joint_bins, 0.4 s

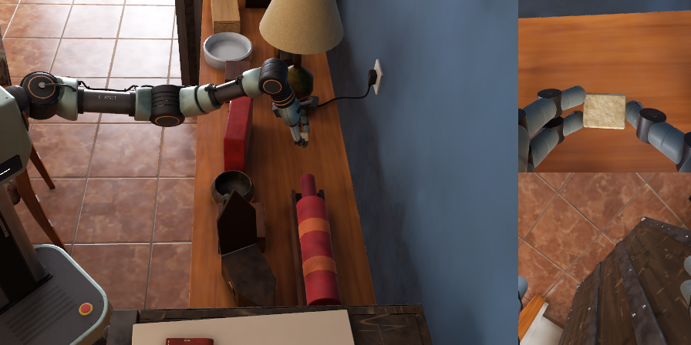R joints 57 0 58 0 -115 -90, 657 -237 852, 0 0 -100, 0 100 0, 126, tips 0 -75 146, 12 74 147, -12 74 147. L joints 60 52 53 21 -97 95, 558 726 983, 28 30 -91, 65 -76 -5, 30, tips 0 24 145, 12 -23 146, -12 -23 146. Torso joints 582. Camera 1179 -198 2073, -42 51 -75, 74 68 4

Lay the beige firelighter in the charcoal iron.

128 128 128 128 128 128 255 128 128 128 128 128 128 128 128 128 153 95 136 100 106 128 32 128 128 128 128 128 128 128 128 128 128
